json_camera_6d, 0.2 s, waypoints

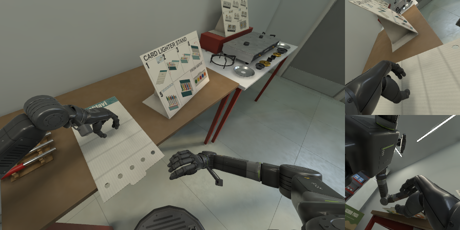R 4 212 461, -90 31 -30, 3 -65 -76, 38, tips 15 21 125, 21 73 125, 4 73 125, -12 74 122, -27 76 109. L -257 63 532, -3 67 75, -50 64 -59, 38, tips 15 -20 124, 24 -73 125, 7 -73 125, -10 -40 66, -22 -39 60. Base. Camera 490, 3 -66 -75
{"right": {"position": [0.004, 0.212, 0.461], "rotation": [0.435, 0.693, -0.575, 0.028, -0.648, -0.761], "gripper": 0.038, "thumb": [0.015, 0.021, 0.125], "index": [0.021, 0.073, 0.125], "middle": [0.004, 0.073, 0.125], "ring": [-0.012, 0.074, 0.122], "little": [-0.027, 0.076, 0.109]}, "left": {"position": [-0.257, 0.063, 0.532], "rotation": [0.868, 0.387, -0.312, -0.496, 0.639, -0.589], "gripper": 0.038, "thumb": [0.015, -0.020, 0.124], "index": [0.024, -0.073, 0.125], "middle": [0.007, -0.073, 0.125], "ring": [-0.010, -0.040, 0.066], "little": [-0.022, -0.039, 0.060]}, "base": [0.000, 0.000, 0.000]}

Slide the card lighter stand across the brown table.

{"right": {"position": [0.003, 0.213, 0.461], "rotation": [0.433, 0.688, -0.583, 0.028, -0.656, -0.754], "gripper": 0.037, "thumb": [0.015, 0.021, 0.125], "index": [0.021, 0.073, 0.125], "middle": [0.004, 0.074, 0.125], "ring": [-0.012, 0.073, 0.122], "little": [-0.027, 0.076, 0.109]}, "left": {"position": [-0.257, 0.064, 0.532], "rotation": [0.868, 0.386, -0.312, -0.496, 0.639, -0.589], "gripper": 0.038, "thumb": [0.014, -0.020, 0.124], "index": [0.024, -0.073, 0.125], "middle": [0.006, -0.073, 0.125], "ring": [-0.010, -0.040, 0.067], "little": [-0.021, -0.039, 0.061]}, "base": [0.000, 0.000, 0.000]}
